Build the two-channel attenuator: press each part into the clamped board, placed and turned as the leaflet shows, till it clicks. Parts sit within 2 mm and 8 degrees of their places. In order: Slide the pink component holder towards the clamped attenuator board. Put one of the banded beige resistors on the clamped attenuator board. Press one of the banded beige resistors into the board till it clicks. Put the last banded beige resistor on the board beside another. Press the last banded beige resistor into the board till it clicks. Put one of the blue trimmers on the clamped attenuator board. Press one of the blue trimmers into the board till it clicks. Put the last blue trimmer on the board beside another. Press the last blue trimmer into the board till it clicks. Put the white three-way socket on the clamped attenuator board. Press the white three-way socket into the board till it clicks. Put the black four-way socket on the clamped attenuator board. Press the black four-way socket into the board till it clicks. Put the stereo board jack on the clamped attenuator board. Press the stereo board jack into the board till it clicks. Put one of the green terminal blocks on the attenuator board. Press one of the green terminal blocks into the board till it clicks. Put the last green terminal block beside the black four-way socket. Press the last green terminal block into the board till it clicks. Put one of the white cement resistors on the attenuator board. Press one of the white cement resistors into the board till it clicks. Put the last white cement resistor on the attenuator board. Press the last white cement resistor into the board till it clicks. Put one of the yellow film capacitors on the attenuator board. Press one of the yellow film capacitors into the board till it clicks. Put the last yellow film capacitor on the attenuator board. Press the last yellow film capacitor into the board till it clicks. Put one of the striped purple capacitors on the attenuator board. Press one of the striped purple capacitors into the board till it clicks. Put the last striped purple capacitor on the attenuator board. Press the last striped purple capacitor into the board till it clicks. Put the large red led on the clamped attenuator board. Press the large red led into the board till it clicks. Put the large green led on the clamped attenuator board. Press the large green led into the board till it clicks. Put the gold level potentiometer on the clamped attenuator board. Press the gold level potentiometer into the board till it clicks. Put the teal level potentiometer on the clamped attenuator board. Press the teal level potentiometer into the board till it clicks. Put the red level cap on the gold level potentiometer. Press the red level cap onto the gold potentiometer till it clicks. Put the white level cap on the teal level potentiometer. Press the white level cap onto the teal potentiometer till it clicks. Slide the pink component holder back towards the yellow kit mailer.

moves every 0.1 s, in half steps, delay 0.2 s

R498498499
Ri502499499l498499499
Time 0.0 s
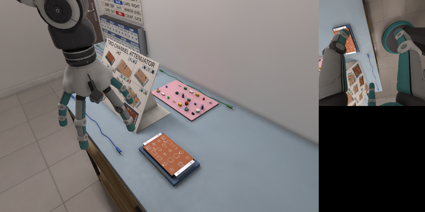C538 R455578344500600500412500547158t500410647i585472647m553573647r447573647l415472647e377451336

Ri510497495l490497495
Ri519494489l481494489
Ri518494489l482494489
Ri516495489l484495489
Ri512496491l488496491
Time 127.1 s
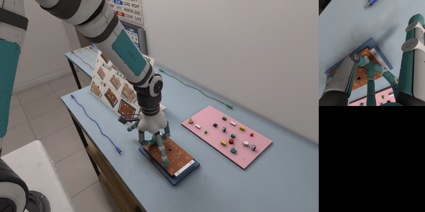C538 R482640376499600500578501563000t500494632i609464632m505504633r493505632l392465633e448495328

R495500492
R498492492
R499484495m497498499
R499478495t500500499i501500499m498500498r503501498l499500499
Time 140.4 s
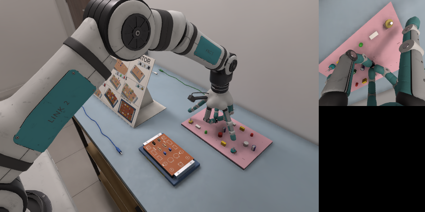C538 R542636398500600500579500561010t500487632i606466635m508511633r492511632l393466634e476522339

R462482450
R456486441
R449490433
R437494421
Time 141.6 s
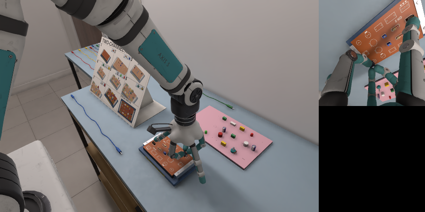C538 R507634355500600500578500562010t500487632i606466635m508511633r492511632l393466634e456493316

R495518492
R499510497
hold
hold
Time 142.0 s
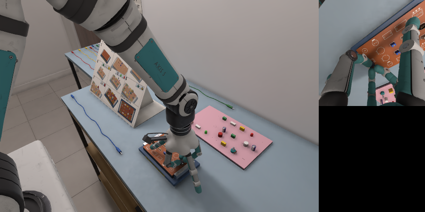C538 R505638352500600500578500563010t500487632i606466635m508511633r492511632l393466634e457493316

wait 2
R500500500
R500502500
R501504498
R499504497
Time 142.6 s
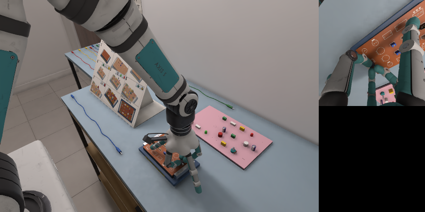C538 R505638352500600500578500563010t500487632i606466635m508511633r492511632l393466634e457494316

R499502497
hold
hold
hold
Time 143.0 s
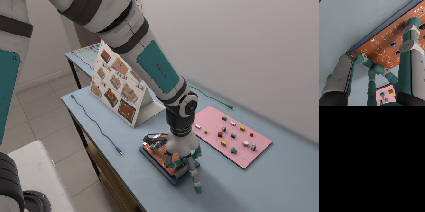C538 R505639352500600500578500563010t500487632i606466635m508511633r492511632l393466634e458494316

R499500497
hold
hold
hold
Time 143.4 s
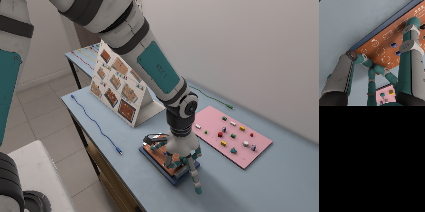C538 R505640352500600500578500563010t500487632i606466635m507511633r492511632l393466634e458494316

Ri502499499
Rt500500499i501500500m500499500r500499500
Rt500499500m500501500r500501500
Rm501501500r499501500
Rt500498500m501502500r499502500
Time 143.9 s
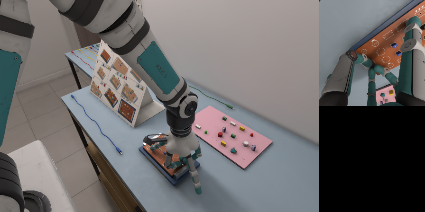C538 R505640352500600500578500563010t500487632i607465634m508510633r492511633l393466634e458494316

Rt500498500i503499497m502502500l497499498
Rt500498500i505498495l496498496
Ri504498496l496498496
Ri507497494l497499497
R499494497i506498495
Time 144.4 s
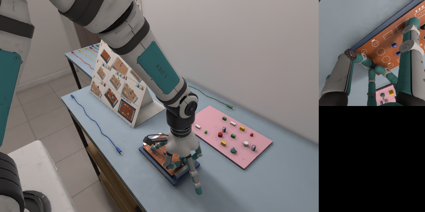C538 R505640352500600500578500563015t500485632i606466635m509513633r491512633l390464632e458494316

R498490496i506498495
R498488496
R498490496
R499494497i502500498
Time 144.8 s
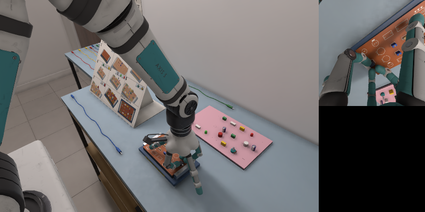C538 R505638352500600500578500563015t500484632i611464631m510513633r491513633l388464630e457493316

hold
Rt500501500m499498500r501499500l499500499
Rt500505500i502499498m497496500r503496500
hold
Rt500505501m496496500r503496500
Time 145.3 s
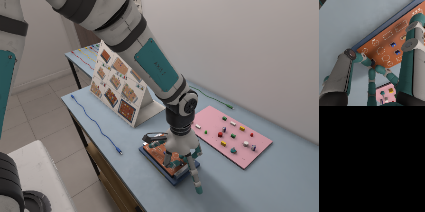C538 R505637352500600500578500563015t500484632i611464631m509513633r491512633l388464630e456493315

Rt500505500m496496499r503496499
Rt500505500m496495500r503496500
Rt500505500m495494501r504495501
Rt500501500m497498499r503498500
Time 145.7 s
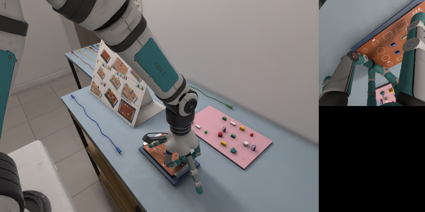C538 R505638352500600500578500563003t500491633i612464630m506508634r493508633l387464629e456493315

Rt500502499i499500500m497498497r503498498l502500502
Rt500503498i499501501m496498496r504498496l503501503
R499500497i498501501l504501504
R499504497l505501504
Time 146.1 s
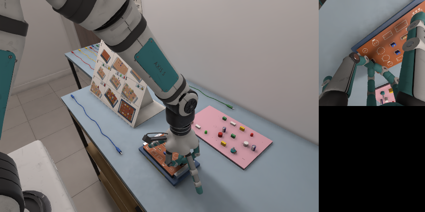C538 R505638352500600500578500563000t500493633i611464631m506506635r494505634l388464629e456493315

R499508497i501500499l504501503
R500512500i502499498m497497498r503498498l502501502
R498514499l501501501
R498518496m497498499
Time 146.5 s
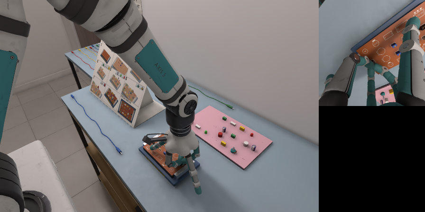C538 R505639352500600500578500563000t500494633i606466635m506505634r494505634l393465634e457494316

R498520496l501500500
R498520496
hold
R496510495
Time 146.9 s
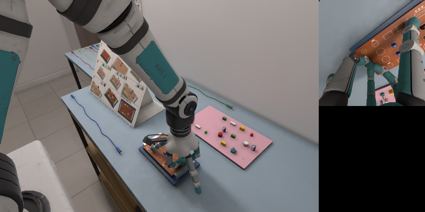C538 R505639352501600500578499563000t500494632i606466635m506504633r493504633l394466635e458494316

R496500495m496499500
R498492496l500500501
R498484496i504499497
R499476497t500499499m498500498r502501498l499500499
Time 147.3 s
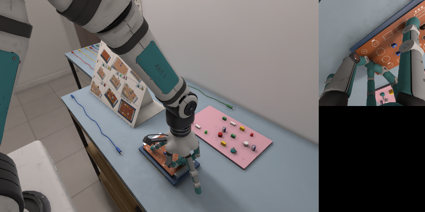C538 R505639352500600500578500563000t500494633i606466635m506505634r493505634l393465634e457494316

R499476497t500494499m501504498r500505498l497499497
R499480497t500491499i504499497m504508499r498507498l496499497
R499488497t500492500i504499496m503507499r498507499l496499497
R501494498i504499496l496499497
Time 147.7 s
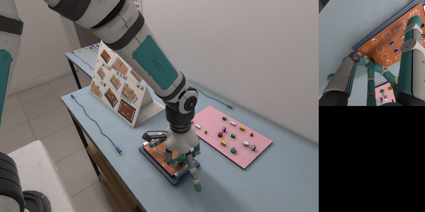C538 R505635352500600500578500563004t500491633i608465633m507507634r493507633l394466635e454492314

Ri503499497l496499496
Rl497499497
hold
R501498498
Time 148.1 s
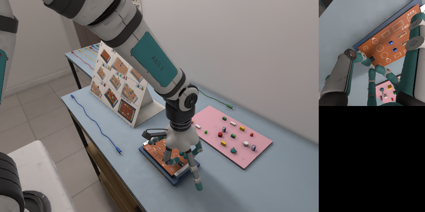C538 R505634352500600500578500563016t500484633i612464630m509513633r491513632l389464631e454491314

R512498507
R528498516
R547498527
R564498538
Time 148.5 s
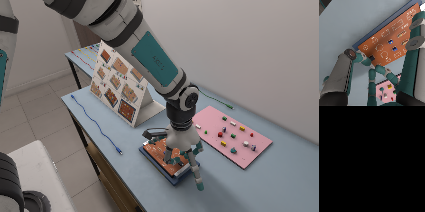C538 R507634353500600500578500563016t500484633i613464629m509513633r491513632l387464629e456493315

R584500550500502500500
R600500559
R609498564
R609498564
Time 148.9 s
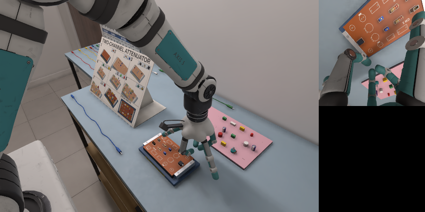C538 R523634363499600500578501562016t500484633i613464629m509513633r491513632l387464629e466501322

R602502560
R591504554
R573510545
R556514535
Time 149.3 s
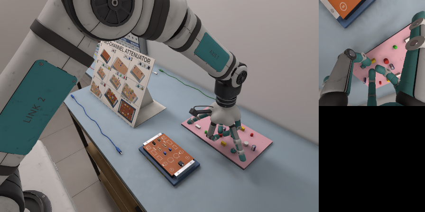C538 R546634377499600499578501562016t500484633i613464629m509513633r491513632l387464629e479517329

R534516520
R517516507
R506510501
hold
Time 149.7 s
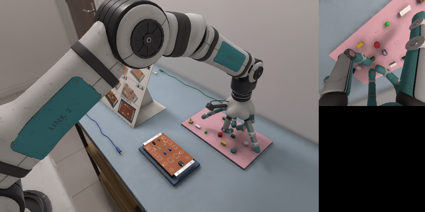C538 R557638384499600499578501562016t500484633i613464629m509513633r491513632l387464629e484527333

hold
hold
R498508499500498500500
R498518499500494500500
